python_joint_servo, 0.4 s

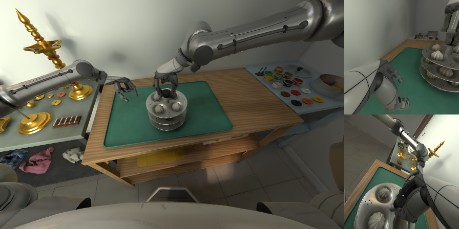R joints 105 52 -90 122 102 -37 5, 524 35 207, 0 -1 -100, 11 99 -1, 23, tips 15 31 134, 26 70 135, 7 70 135, -11 45 61. L joints 50 72 -48 109 107 -50 11, 604 237 108, -30 -41 -86, -81 59 0, 28, tips 14 -20 134, 16 -81 135, 7 -47 80, -11 -43 71. Torso joints 644. Camera 131 3 537, 63 1 -77, 2 -100 0
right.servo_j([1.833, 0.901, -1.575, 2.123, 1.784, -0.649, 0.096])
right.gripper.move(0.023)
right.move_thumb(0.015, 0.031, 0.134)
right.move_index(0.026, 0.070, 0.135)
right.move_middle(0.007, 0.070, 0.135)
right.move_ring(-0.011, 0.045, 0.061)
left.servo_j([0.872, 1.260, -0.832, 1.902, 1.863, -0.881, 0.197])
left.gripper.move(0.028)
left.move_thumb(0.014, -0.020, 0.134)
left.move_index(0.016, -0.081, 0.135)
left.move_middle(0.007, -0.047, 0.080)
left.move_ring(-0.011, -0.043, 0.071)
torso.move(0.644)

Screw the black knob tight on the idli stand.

right.servo_j([1.890, 0.894, -1.709, 2.305, 1.061, -0.821, 1.297])
right.gripper.move(0.009)
right.move_thumb(0.016, 0.051, 0.128)
right.move_index(0.024, 0.059, 0.132)
right.move_middle(0.007, 0.061, 0.132)
right.move_ring(-0.011, 0.047, 0.060)
left.servo_j([0.873, 1.261, -0.833, 1.904, 1.862, -0.880, 0.199])
left.move_thumb(0.014, -0.021, 0.134)
